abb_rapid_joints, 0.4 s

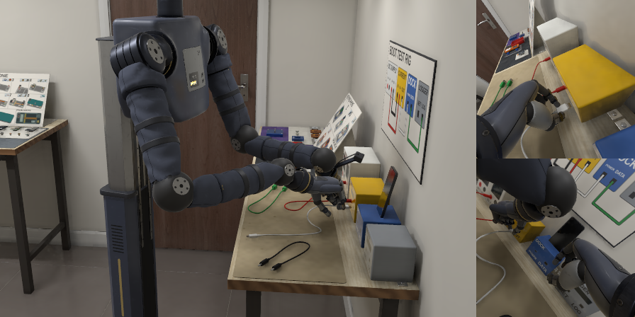R joints 25 24 -58 97 10 -33 27, 524 23 113, 31 26 -91, 70 59 40, 10, tips 15 29 124, 15 65 126, 6 43 74, -10 40 66, -21 39 59. L joints 19 3 -27 78 -29 -104 129, 524 224 48, 30 8 -95, 24 -97 0, 3, tips 19 -34 124, 18 -60 125, 6 -45 63, -10 -43 56, -22 -42 50. Torso joints 837. Base. Camera 686 -1323 685, -30 90 -30, 95 32 1
T_ROB_R: MoveAbsJ [25.2,24.3,-57.5,97.0,10.4,-33.1,27.3], vmax, fine, tool0;
T_ROB_R: g_MoveTo 10.1;
T_ROB_R: Set_thumb [14.9,29.0,124.4];
T_ROB_R: Set_index [15.3,64.9,125.6];
T_ROB_R: Set_middle [6.2,43.4,74.1];
T_ROB_R: Set_ring [-9.8,40.5,66.3];
T_ROB_R: Set_little [-21.2,39.2,59.4];
T_ROB_L: MoveAbsJ [19.1,3.1,-26.8,77.5,-28.8,-103.7,129.2], vmax, fine, tool0;
T_ROB_L: g_MoveTo 3.4;
T_ROB_L: Set_thumb [18.9,-33.9,124.0];
T_ROB_L: Set_index [18.1,-59.9,125.1];
T_ROB_L: Set_middle [6.5,-44.6,62.6];
T_ROB_L: Set_ring [-10.0,-43.1,55.5];
T_ROB_L: Set_little [-22.1,-42.0,50.4];
Set_torso [836.8];
Set_base [0.0,0.0,0.0];

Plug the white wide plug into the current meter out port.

T_ROB_R: MoveAbsJ [25.1,24.3,-57.5,97.1,10.2,-33.2,27.3], vmax, fine, tool0;
T_ROB_R: g_MoveTo 10.4;
T_ROB_R: Set_thumb [14.9,28.5,124.4];
T_ROB_R: Set_index [15.2,64.7,125.5];
T_ROB_R: Set_middle [6.1,43.7,73.9];
T_ROB_R: Set_ring [-9.8,40.5,65.9];
T_ROB_R: Set_little [-21.0,39.1,59.4];
T_ROB_L: MoveAbsJ [18.5,3.3,-26.9,79.2,-29.0,-104.7,128.9], vmax, fine, tool0;
T_ROB_L: g_MoveTo 0.0;
T_ROB_L: Set_thumb [19.9,-54.9,116.0];
T_ROB_L: Set_index [19.6,-39.0,116.2];
T_ROB_L: Set_middle [6.5,-44.2,62.9];
T_ROB_L: Set_ring [-10.1,-42.8,55.6];
T_ROB_L: Set_little [-21.6,-41.6,50.9];
Set_base [-0.2,0.0,0.0];
